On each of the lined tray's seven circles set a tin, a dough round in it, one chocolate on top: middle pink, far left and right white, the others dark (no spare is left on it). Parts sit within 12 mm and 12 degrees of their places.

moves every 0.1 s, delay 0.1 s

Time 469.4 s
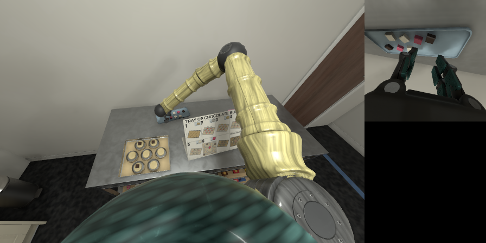C550 R470684426503577564400500505046e554556383 E480550

R500529500
R500521501501501500500
R500511499
R500503499
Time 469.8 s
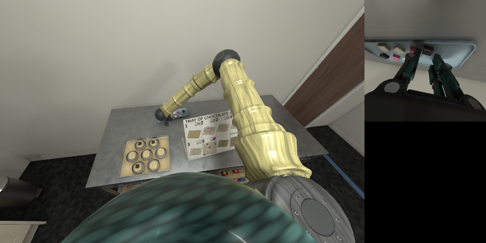C550 R470695426505576564400500507030e550563383 E480550

hold
hold
R500500500500500500488
hold
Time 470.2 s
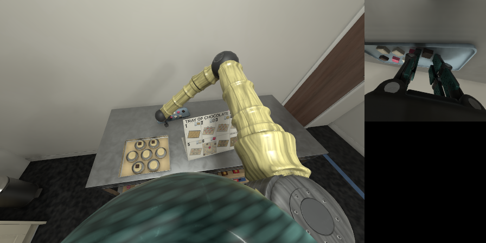C550 R470696426505576565400500507030e549564384 E480550

hold
hold
R499498500
R499488499e506492499
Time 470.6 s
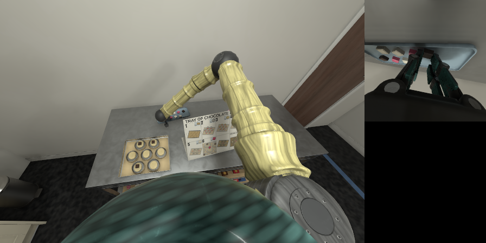C550 R470696426505576564400500507021e549564384 E480550

R500475498e510485499
R499460491500499500500
R497453481500498500500
R495461463499498500500
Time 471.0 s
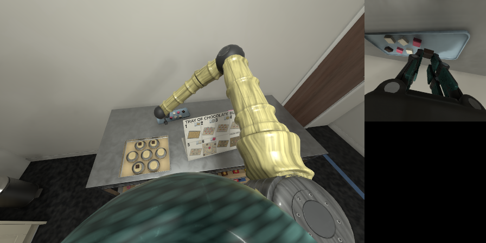C550 R469684423504576565400499506021e552558383 E480550

R492474448499498500500e500481496
R491489440500497499500e491492498
R491498438500496499500e484498499
R490500436500496499500e480501500
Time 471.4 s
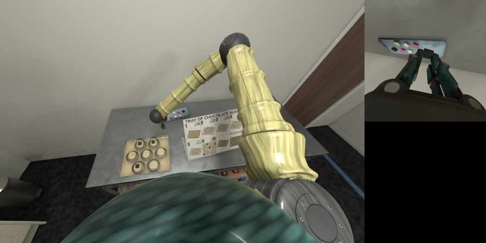C550 R466674401501576565400500501021e553548381 E480550

R490500436500496500500e477504500
R490501436499496500500e474506500
R490501435499496500500e469508499
R490501436500496500500e464510498
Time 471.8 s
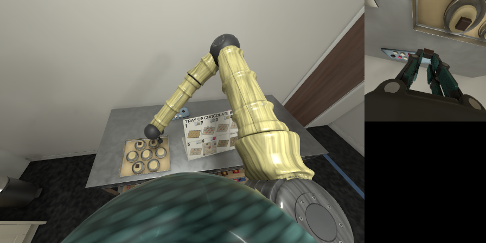C550 R462673374497577564400500495021e544549381 E480550

R490501437500496500500e462514497
R490501436500496499500e458515496
R491503437499497499500e454519493
R491509440499497500500e452524491
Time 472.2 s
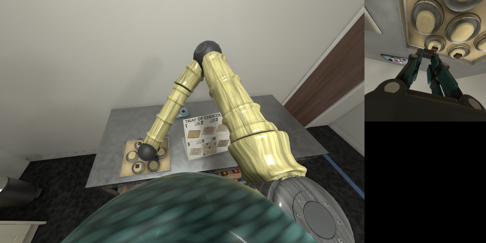C550 R458673346493576564401500489021e528554380 E480550

R492515445500497500500e452529490
R494519460e462530491
R496519476e476525494
R498512490e492515499
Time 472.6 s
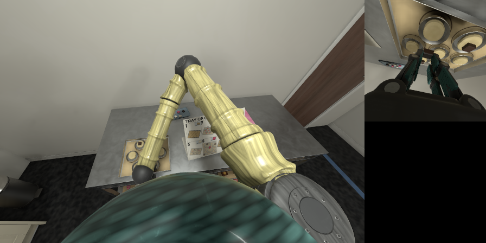C550 R455680326491576564401500486021e509565376 E480550

Re498504500
hold
R500500500
hold
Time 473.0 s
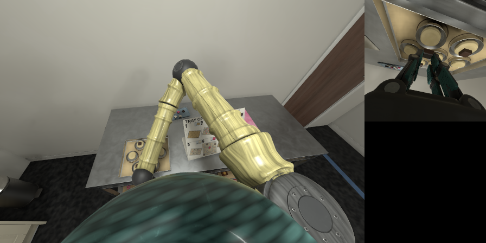C550 R455682324491577564401500486021e506569375 E480550

hold
R501500501
hold
hold
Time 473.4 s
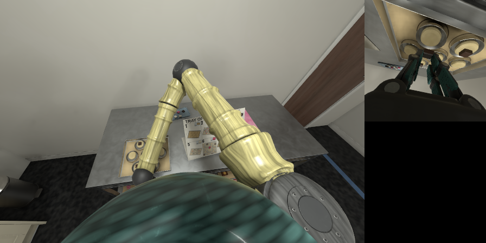C550 R455682325491577564401500486021e506569375 E480550

hold
R499510500
R498519500500499500500
R498519500
R498513499
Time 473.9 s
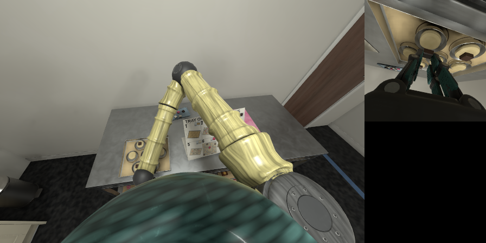C550 R455687325491577564401500486021e504572375 E480550

R500507500
hold
R500500500
hold
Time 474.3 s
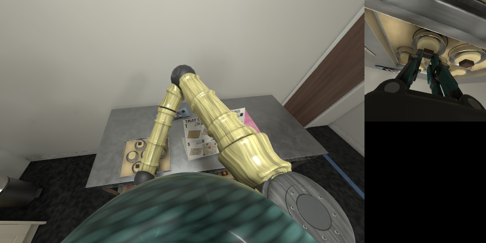C550 R455690325490577564401500485021e503575375 E480550

hold
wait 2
R499499500
hold
hold
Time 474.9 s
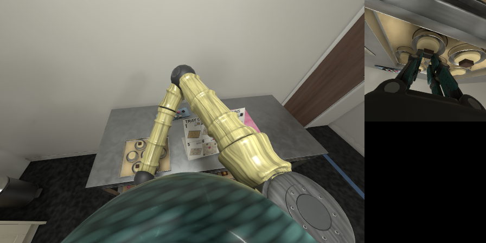C550 R454690325490577564401500485021e503575375 E480550

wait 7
R500500499500500500525
Re502503501
hold
hold
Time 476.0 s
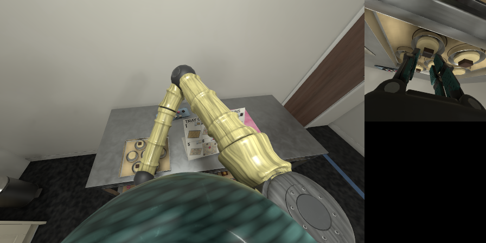C550 R454690325490577563401500485046e504575375 E480550

R500499500
R500491501
R501479502
R504469514499504500500
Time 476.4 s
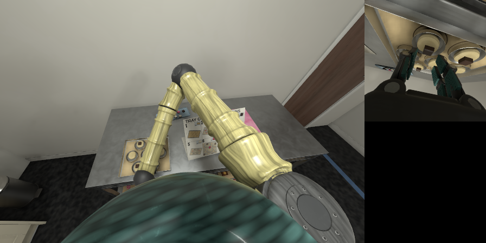C550 R454687325490577564401500485046e504574375 E480550

R509464530498509499500e538467511
R513472547497515499500e553471515
R516486557496518500500e555482512
R517496563496521501500e554490510
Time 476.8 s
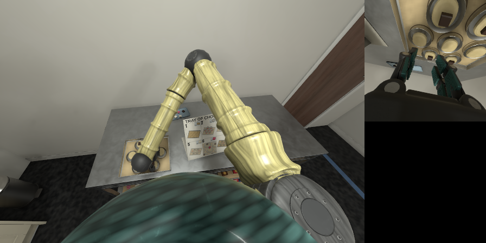C550 R459675340501579561400500501046e519561379 E480550

R517499563495523501500e552496508
R517500562495525501500e546499506
R518500562495527502500e542502504
R517500562495528503500e539505503
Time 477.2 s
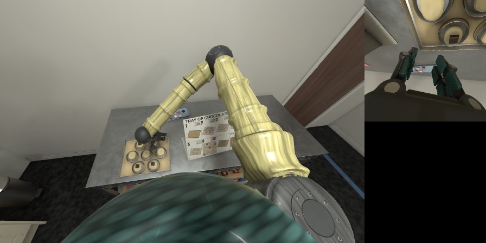C550 R466674367520583551407500537046e541559383 E480550

R517500562495528503500e532507501
R517500562496528504500e527508500
R517500562496528504500e525509500
R517499562496527505500e522510500
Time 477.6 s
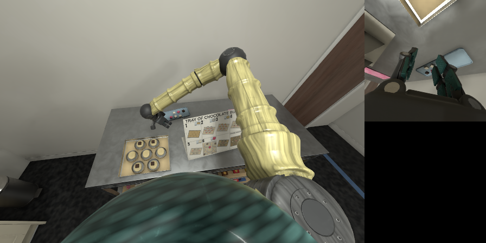C550 R474674394534588532431500572046e556561383 E480550

R517499561497526505500e517512500
R517500562498525505500e510514501
R516502562499524504500e504516501
R515509560500521504500
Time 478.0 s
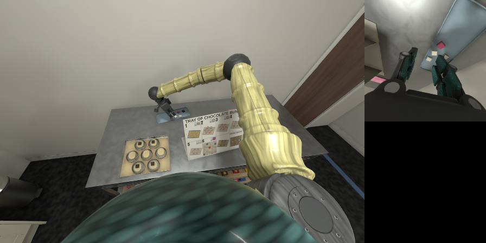C550 R481675421537592513464501593046e563568384 E480550

R514520554500517504500
R511523541501513503500
R506525523501508502500
R501517509501503501500
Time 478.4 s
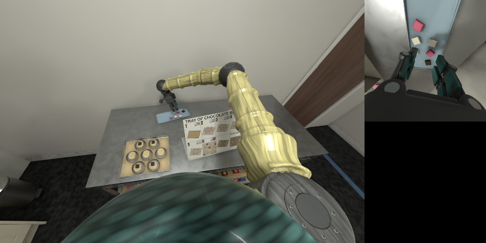C550 R487683442535594503488502599046e560576384 E480550

R499506502
hold
R500500499501500500500
hold
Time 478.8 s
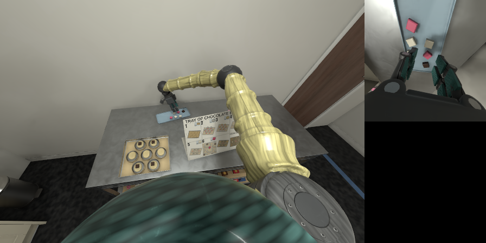C550 R487686443534594503490501599046e559579384 E480550

R499501500501500500484
R498509500501499500500
R498522500500497500500
R499527500
